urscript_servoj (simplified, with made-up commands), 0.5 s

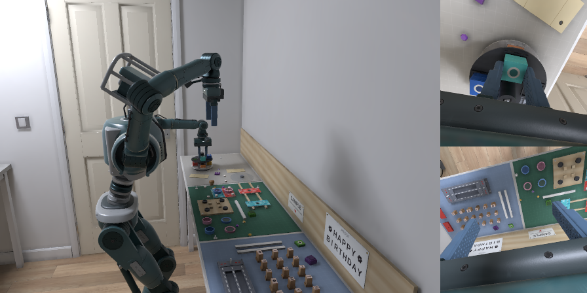R joints -9 140 45 95 -36 106 -142, 332 -251 1313, 0 0 -100, 0 100 0, 110. L joints 52 79 -57 73 84 -84 81, 411 590 903, 0 1 -100, -100 2 0, 31. Torso joints 407. Base. Camera 138 -1435 1551, 18 94 -27, 98 -19 0
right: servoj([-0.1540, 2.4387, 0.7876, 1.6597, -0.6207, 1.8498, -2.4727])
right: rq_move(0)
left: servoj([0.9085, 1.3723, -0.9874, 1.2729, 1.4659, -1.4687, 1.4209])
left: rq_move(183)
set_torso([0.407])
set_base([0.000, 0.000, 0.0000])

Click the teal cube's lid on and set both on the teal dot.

right: servoj([-0.1548, 2.4400, 0.7878, 1.6590, -0.6204, 1.8495, -2.4726])
left: servoj([0.8935, 1.3653, -0.9922, 1.2625, 1.4668, -1.4472, 1.4167])
left: rq_move(254)
set_base([0.000, 0.000, -0.0001])
